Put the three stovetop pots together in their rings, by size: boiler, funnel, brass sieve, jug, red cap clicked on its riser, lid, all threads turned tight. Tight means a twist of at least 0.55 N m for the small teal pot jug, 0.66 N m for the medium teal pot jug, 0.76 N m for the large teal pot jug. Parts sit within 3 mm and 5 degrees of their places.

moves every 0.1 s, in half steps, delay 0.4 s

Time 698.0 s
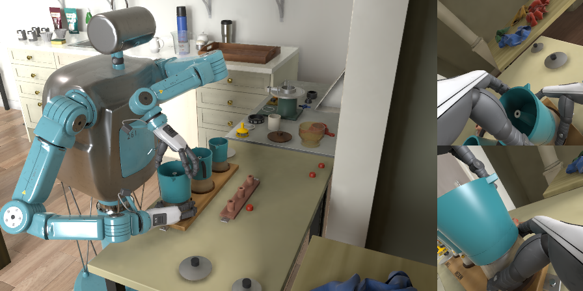C525 R463671506518530594598500481085t516497625i524597627m507598626e360659478 L465640506500600500409500542096t514516621i521399626m504398625e492579569

L500500500500506500500t501494502i500501500m500501500
L499500498500526500500t501477506i499512503m500506500e518512514
L499500498500550500500t501460506i499522504m500512500e537526531
L499502498500574500500t500452503i499528503m501517499
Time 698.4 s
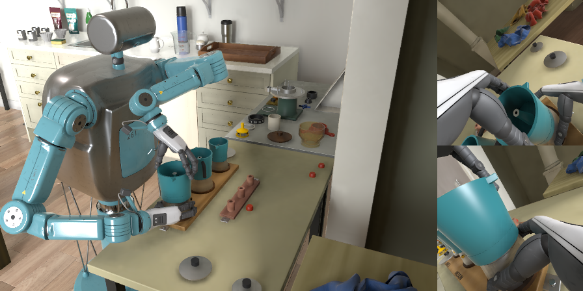C525 R463671506518530594598500481085t516497625i524597627m507598626e360659478 L464641506500600500409500542096t514517621i521397625m504403625e492580569

L497504499500590500500
L498504501500596500500t499453503m501518499
L498504501500598500500t499454503e543518564
L496504502498598501500t498454503
